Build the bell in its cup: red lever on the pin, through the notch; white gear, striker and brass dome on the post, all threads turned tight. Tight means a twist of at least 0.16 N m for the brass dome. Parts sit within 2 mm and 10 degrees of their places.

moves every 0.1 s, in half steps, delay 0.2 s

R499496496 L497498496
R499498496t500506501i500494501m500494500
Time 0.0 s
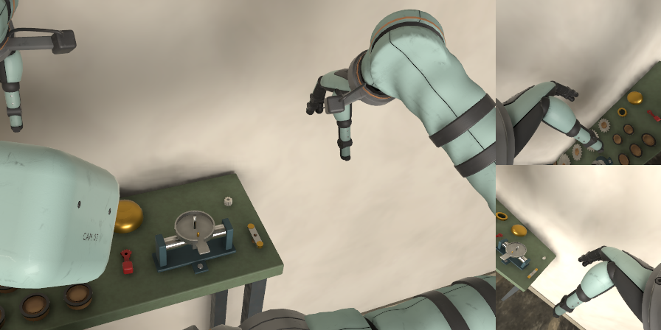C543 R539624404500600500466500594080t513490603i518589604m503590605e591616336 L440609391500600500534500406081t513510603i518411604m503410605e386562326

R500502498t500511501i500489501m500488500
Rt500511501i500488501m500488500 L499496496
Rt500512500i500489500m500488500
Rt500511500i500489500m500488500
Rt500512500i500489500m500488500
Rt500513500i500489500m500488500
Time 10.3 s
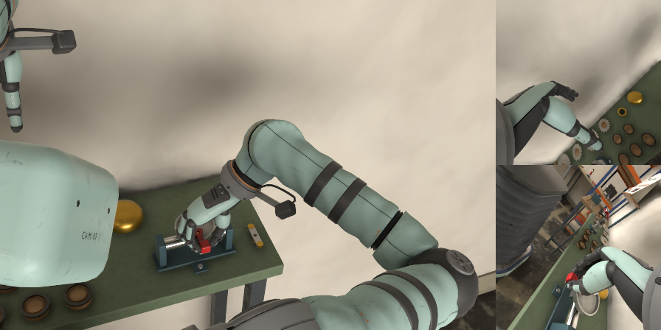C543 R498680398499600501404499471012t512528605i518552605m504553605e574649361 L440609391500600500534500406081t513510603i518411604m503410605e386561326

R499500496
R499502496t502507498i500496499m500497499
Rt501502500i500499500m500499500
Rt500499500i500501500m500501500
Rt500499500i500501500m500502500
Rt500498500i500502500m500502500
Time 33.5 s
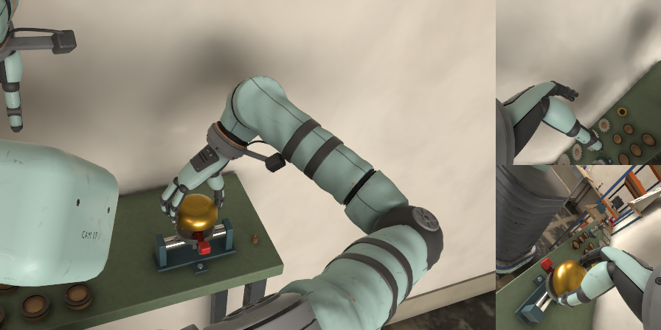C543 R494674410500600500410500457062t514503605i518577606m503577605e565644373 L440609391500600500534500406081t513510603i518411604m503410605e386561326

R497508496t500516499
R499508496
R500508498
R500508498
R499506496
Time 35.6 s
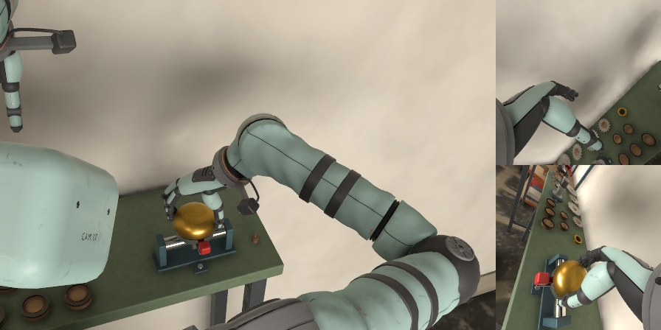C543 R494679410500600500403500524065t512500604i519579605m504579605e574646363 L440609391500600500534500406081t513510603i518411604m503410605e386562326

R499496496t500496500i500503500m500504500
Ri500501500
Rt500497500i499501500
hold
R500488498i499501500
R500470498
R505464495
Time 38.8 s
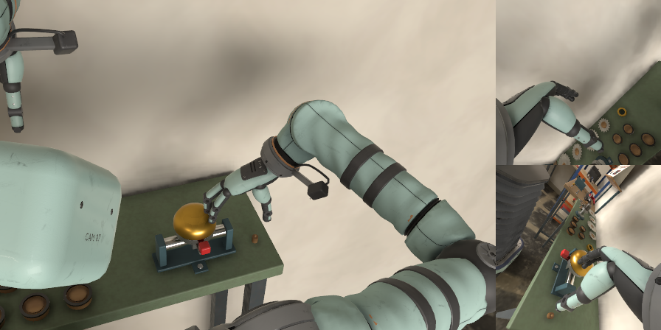C543 R510675405499600501401499489071t512496604i517580606m503578604e580640357 L441608390500600500534500406081t513510603i518411604m503410605e386561326

R433504526500490498500
R453506560500490498500m498519502
R487510575498490498500m497515501
R522504567500492498500m497509501
R550498537502492498500m499500501
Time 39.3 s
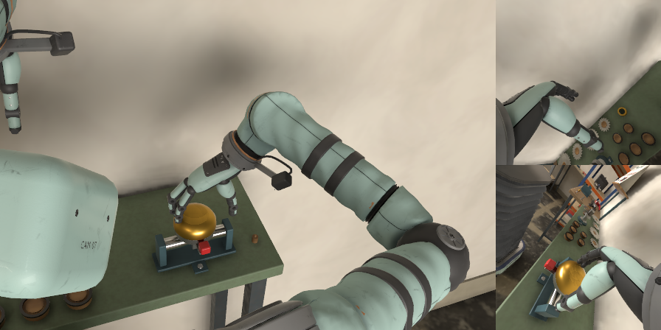C543 R498676414499600499402499478078t512495604i518586605m504587605e568644369 L440609391500600500534500406081t513510603i518411604m503410605e386562326

R567496502502490498500i499495501m500495500
R563498472504490497500i501492503m500493500
R540502445502490498500i502489504
R506504434499488496500i504490503
R473504439499488496500i505492502e506510489
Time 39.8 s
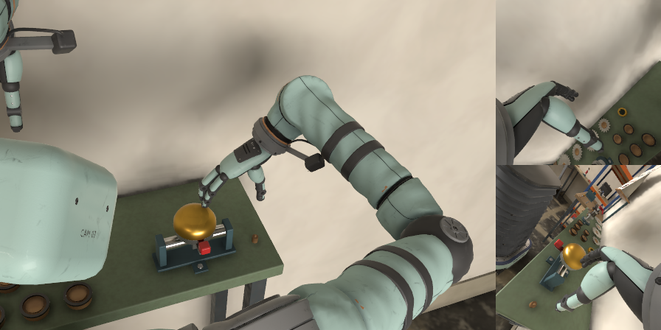C543 R511675414498600500404498471077t512496604i514587604m503584605e574641365 L441609391500600500534500406081t513510603i518411604m503410605e386561326

R446504462499488496500i502500500m501504501
R428504493499488496500i501504499m501511501
R431504527500490498500m499519502
R450508556500492498500m499524502
R470512557500492498500m498522501
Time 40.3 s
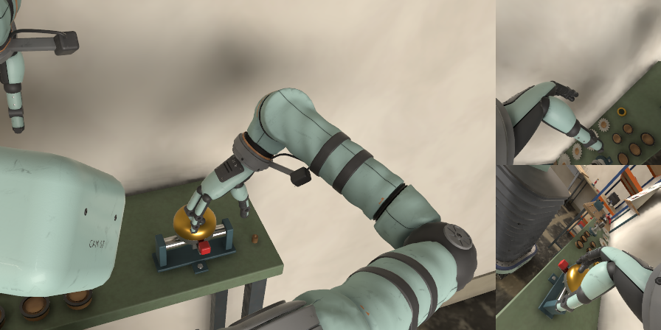C543 R500674408499600500408499461069t512495604i518583606m506572603e569643369 L441608390500600500534500406081t513510603i518411604m503410605e386562326

R488508528m497514499
R500498502m498499500
Rm499492501
Ri500497501
R511496508502498498500
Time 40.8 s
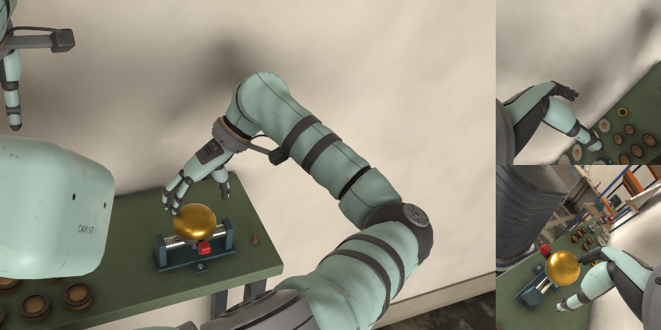C543 R496676416499600499409499458079t512495604i517586605m503588605e563645375 L440609391500600500534500406081t513510603i518411604m503410605e386561326

R530498536500494498500i500496501m500498500
R548500537500492500500
R562502511502490500500i500492502
R561502476502490498500i502490503
R544504445501488496500i504488503
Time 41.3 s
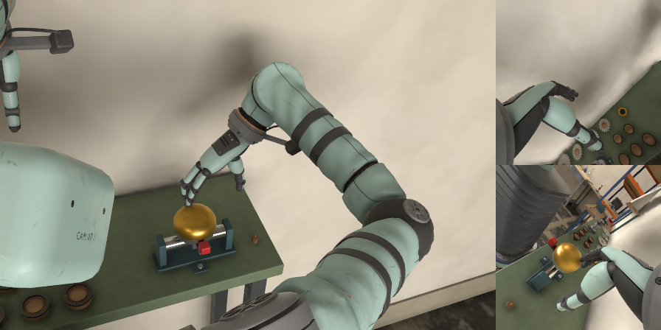C543 R505675422498600500412498453078t512496604i513590603m503584605e564642375 L440609391500600500534500406081t513510603i518411604m503410605e386561326

R510506432501486496500i505490503
R472504437501488496500i503496501
R442504462499490496500i501503499m501506500
R424504495498490498500i500505499m500512501
R433500512500492498500m499516501
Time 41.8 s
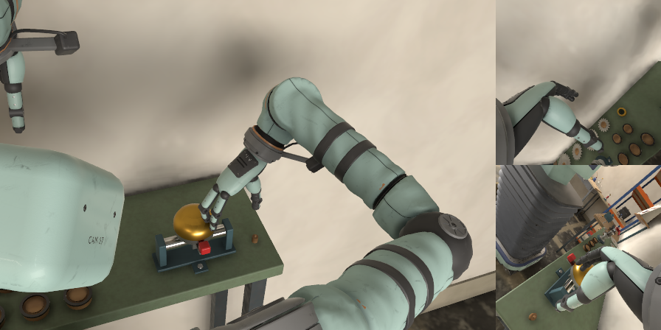C543 R506675408499600500417500445067t512495604i518579606m506571603e569641370 L441608390500600500534500406081t513510603i518411604m503410605e386562326

R459494512m496519502
R477492506m496509500
R481502495m498500500
R486514490m499496500
R495520491
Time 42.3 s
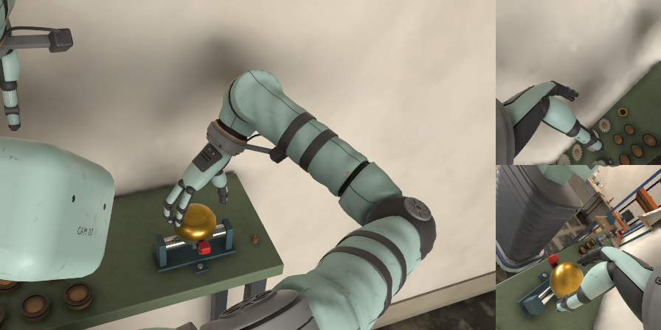C543 R495675411501600500419500442077t512495604i518583606m503588605e562643375 L440609392500600499534500406081t513510603i518411604m503410605e386562326

R497516496t500506500i500496500m500495500
R496508499m500494500
R496502501i500496500m500494500
R498500498t500505500i500497500m500494501
Rt500501500i500501500m500495500
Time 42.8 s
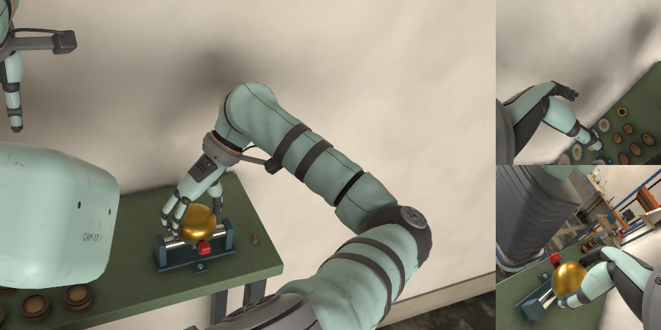C543 R494679410500600500419500442066t513501604i518580606m503580605e561646375 L440609391500600500534500406081t513510603i518411604m503410605e386562326

Rm500499500
R500498498t500509501i500496501m500498500
Rt501518500i499489501m500495500e494510501
Rt501524499i499485501m500492500
hold
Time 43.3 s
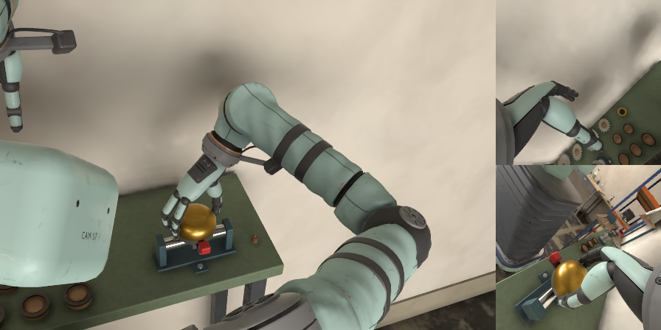C543 R494679410500600500419500442063t513503605i518579606m503578605e561646375 L440609391500600500534500406081t513510603i518411604m503410605e386561326

Rt501521498i499487500
R499498496500510500500
R499498496500530500500
R499498496500546500500m501492499
R498498498500550500500
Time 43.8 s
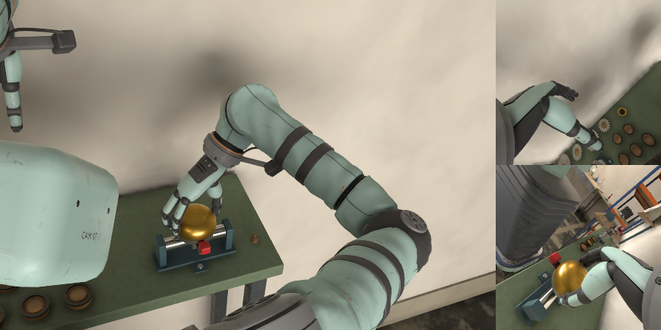C543 R494679410500600500413500450061t510504604i519578606m503578605e563647373 L440609391500600500534500406081t513510603i518411604m503410605e386562326

R498496500500544500500t508521499
R498498500500486500500t512521499m498490499
R500498498
hold
hold
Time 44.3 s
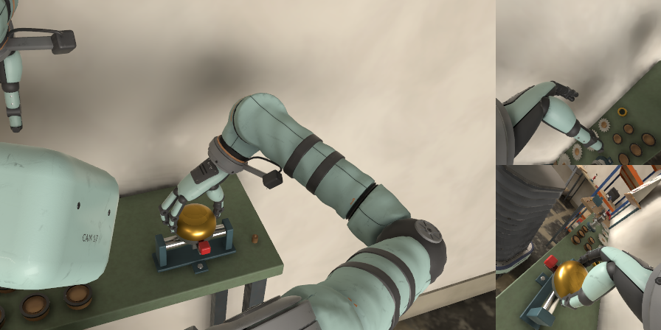C543 R494680410500600499408500460061t512503604i518578606m503578605e565647372 L440609391500600500534500406081t513510603i518411604m503410605e386562326

hold
R501498494500512500500
R501498496500520500500
R501498496500524500500
R499498494500524500500
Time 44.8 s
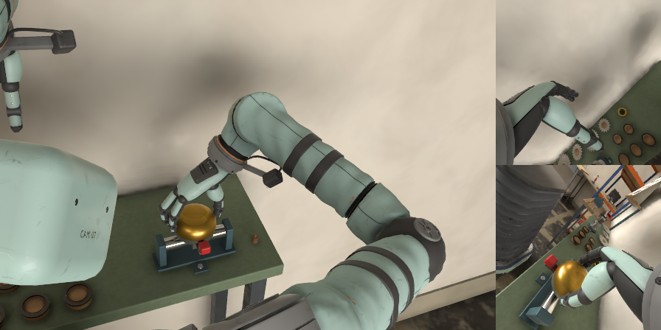C543 R494679410500600500406500466061t510504604i518578606m503578605e566647370 L440609391500600500534500406081t513510603i518411604m503410605e386561326

R499498496500520500500t511521499i497488500m500491500
R499498496500514500500
R499496496500510500500t514521499
R499496496500510500500
R499496496500498500500
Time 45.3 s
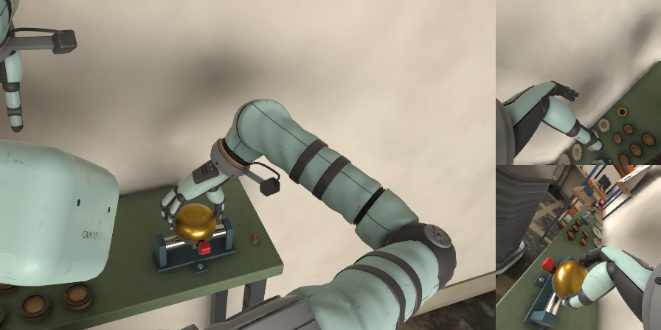C543 R494679409500600500402500479060t508504604i519577606m503578605e569647368 L440609391500600500534500406081t513510603i518411604m503410605e386562326

Rt515521498
hold
hold
hold
R499496496500500500500
hold
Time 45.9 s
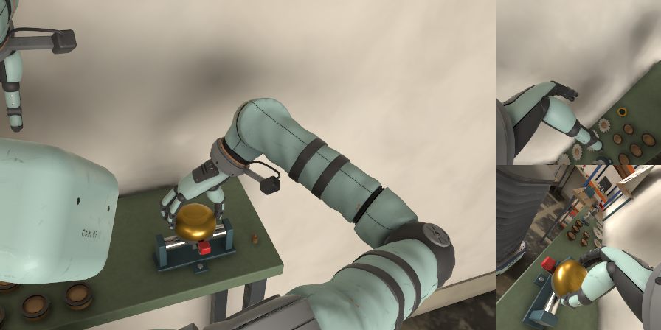C543 R494679410500600500403500477060t510504604i518578606m502577605e568647369 L440609391500600500534500406081t513510603i518411604m503410605e386561326

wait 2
Rt508513500i498492501m500495500
R499496494500506500500t501502500i500499500m500499500
Rt500499500i500501500m500501500
Rt500499500i500502500m500502500
Rt501499500i500502500m500502500
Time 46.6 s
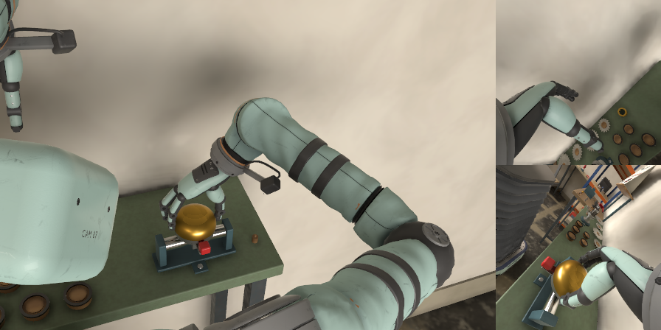C543 R494679410500600499403500477063t510502604i518579606m502578605e568647369 L440609391500600500534500406081t513510603i518411604m503410605e386561326

Rt501498500i500503500m500503500
Rt502491500i500504500m500506500
Rt502492500i500504500m501505500
Rt501495500i499502500m501502500
Rt501500500i499499500
R499492496502502500500
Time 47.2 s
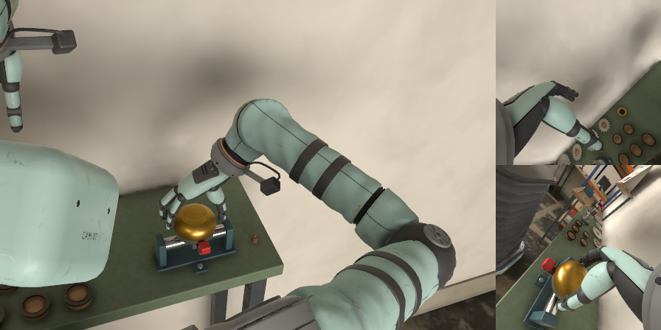C543 R494679409500600499403500478078t512494604i518585606m503584605e568647369 L440609391500600500534500406081t513510603i518411604m503410605e386562326

R499480496
R502466498
R508448501
R523436503
R539430506
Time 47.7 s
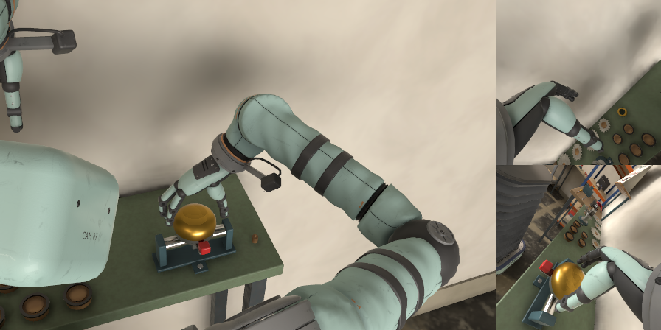C543 R495674409500600500402500479076t513495604i517583606m503584605e570642369 L440609391500600500534500406081t513510603i518411604m503410605e386562326

R543434506
R529450504
R514468502500500498500
hold
hold
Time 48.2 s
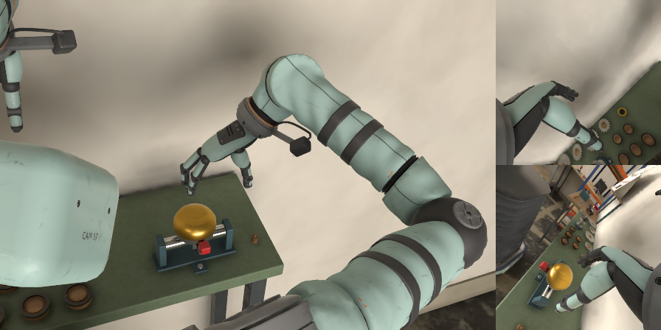C543 R503659411500600500402500479076t513495604i517583606m503584605e574632368 L441609391500600500534500406081t513510603i518411604m503410605e386562326

hold
hold
R499496496
hold
hold
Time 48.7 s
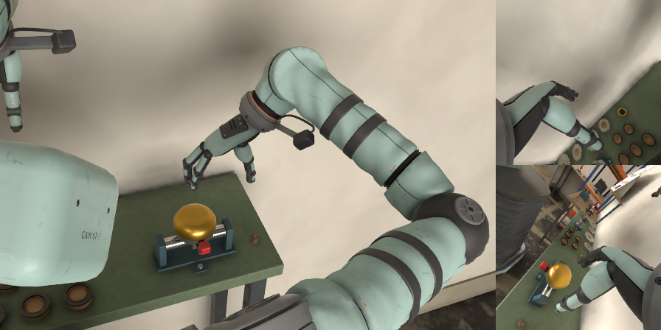C543 R504658412500600500402500479076t513495604i517583606m503584605e574632368 L440609391500600500534500406081t513510603i518411604m503410605e386562326

hold
hold
hold
hold
hold
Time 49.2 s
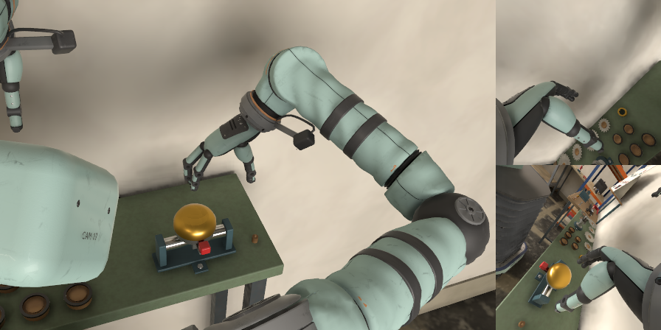C543 R504658412500600500402500479076t513495604i517583606m503584605e574632368 L440609391500600500534500406081t513510603i518411604m503410605e386562326

done
